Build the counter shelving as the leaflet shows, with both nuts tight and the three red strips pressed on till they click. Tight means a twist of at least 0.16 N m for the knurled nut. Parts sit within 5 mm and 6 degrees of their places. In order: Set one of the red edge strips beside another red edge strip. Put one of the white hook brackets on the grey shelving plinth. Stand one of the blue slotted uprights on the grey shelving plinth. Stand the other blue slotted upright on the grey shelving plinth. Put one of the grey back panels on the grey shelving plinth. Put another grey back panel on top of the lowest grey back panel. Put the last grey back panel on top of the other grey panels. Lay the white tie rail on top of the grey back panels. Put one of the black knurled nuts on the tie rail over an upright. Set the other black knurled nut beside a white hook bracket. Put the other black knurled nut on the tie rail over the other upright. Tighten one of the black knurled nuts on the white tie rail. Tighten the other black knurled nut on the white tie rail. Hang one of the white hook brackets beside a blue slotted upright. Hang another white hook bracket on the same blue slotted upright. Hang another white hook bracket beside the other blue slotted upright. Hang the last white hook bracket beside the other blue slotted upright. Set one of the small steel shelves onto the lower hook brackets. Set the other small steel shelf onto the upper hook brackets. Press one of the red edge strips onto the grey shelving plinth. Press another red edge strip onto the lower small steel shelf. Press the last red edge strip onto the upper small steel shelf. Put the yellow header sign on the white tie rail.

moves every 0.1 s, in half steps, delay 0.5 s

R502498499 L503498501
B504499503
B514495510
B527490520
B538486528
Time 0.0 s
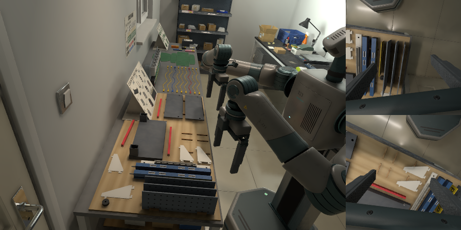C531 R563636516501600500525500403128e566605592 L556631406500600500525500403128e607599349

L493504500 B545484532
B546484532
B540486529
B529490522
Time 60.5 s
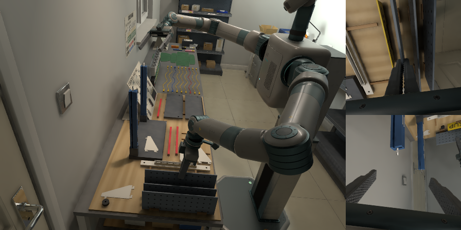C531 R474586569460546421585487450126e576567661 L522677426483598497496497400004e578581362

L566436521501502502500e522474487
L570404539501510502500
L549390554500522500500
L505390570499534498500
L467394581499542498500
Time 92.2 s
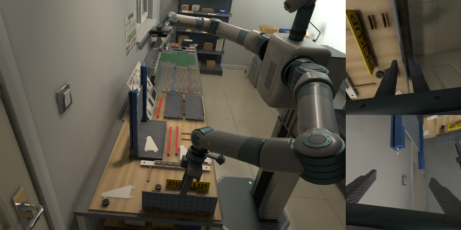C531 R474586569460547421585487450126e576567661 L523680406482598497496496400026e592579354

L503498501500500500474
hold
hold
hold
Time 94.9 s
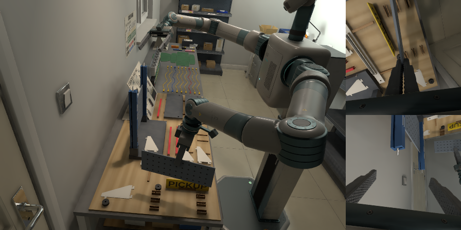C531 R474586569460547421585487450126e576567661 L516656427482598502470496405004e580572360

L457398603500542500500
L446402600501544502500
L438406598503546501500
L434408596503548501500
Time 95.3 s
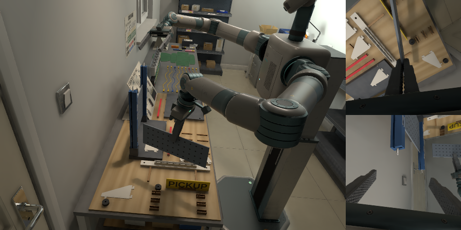C531 R474586569460547421585487450126e576567661 L511639443484599506451497413004e569564368

L431408595502548499500e434460600
L431408595501546502500e437458608
L431408595501546502500e442460612
L431408595501546502500e446462619
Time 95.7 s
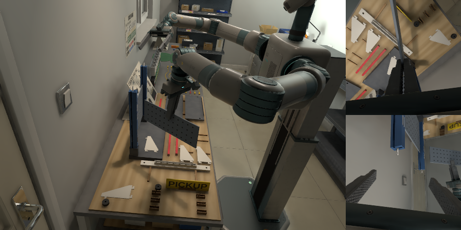C531 R474586569460547421585487450126e576567661 L505623460487599509432498427004e557556380

L431408595501548502500e448468627
L431408595501548502500e455466635
L433410594501546502500e457466650
L433412594501546502500e466466661
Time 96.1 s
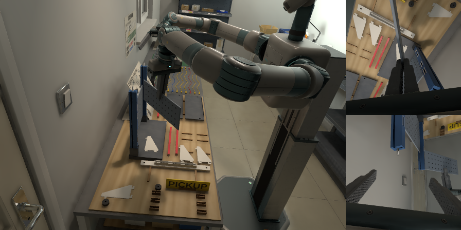C531 R474586569460547421585487450126e576567661 L493608475491599514415499448004e546549395

L436424595501542502500e474472670
L440438597501536502500e482476684
L449466605501526502500e492490687
L457496615e500506694
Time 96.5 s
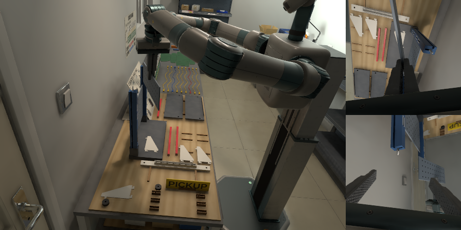C531 R474586569460547421585487450126e576567661 L481593491495599516404500473004e538543415

L470514598e506518665
L485516560499502503500e507516608
hold
L502500499
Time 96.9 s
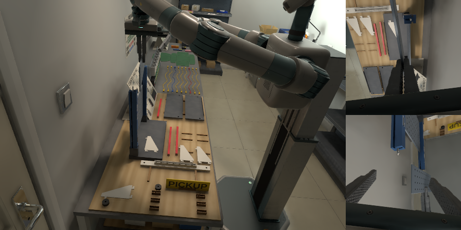C531 R474586570460547421585487450126e576567661 L470581507500599517400501497004e533537441

hold
hold
hold
hold
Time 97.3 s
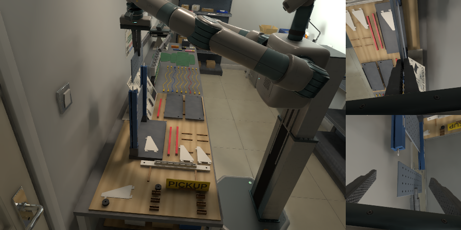C531 R474587570460546421585487450126e576567661 L464581524502598517400501504004e533538467

hold
L508498493
L509498492
hold
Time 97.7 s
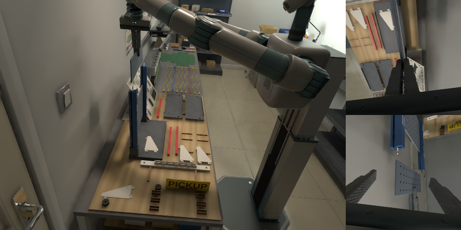C531 R474586569461547421586487450126e576567661 L463581524501598517400500504004e533538468

hold
hold
hold
L506520494503500501500
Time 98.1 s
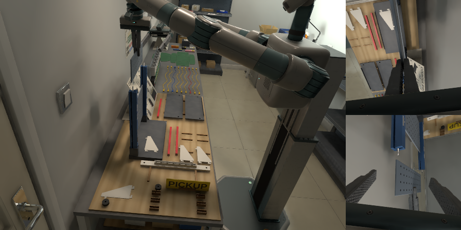C531 R474586570460546421585487450126e576567661 L463581525501599517400500504004e533538468

L506540491
L505548490
L506538491
L505528497
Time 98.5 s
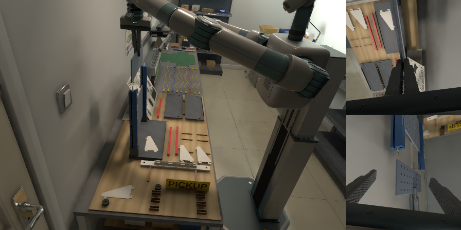C531 R474586569460546421585487450126e576567661 L464582524501599517400500504004e533538467

L506520499
L506512499
L505506497
hold
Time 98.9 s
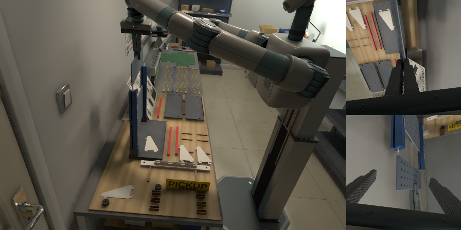C531 R474586570460546421585487450126e576567661 L464585524500598518400500504004e531541462

hold
hold
hold
hold
